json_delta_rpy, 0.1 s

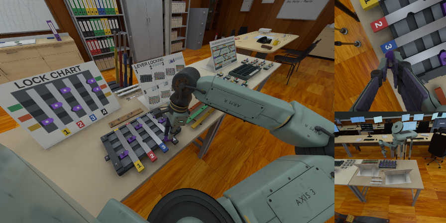R 488 152 117, -13 14 -98, 74 67 0, 10. Base. Camera 230 37 515, 65 32 -68, 44 -90 0

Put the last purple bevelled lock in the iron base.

{"arm": {"position": {"x": -3.5, "y": 24.8, "z": -2.0}, "rotation": {"roll": -0.2, "pitch": 0.3, "yaw": 5.6}, "grip": 0.00}}
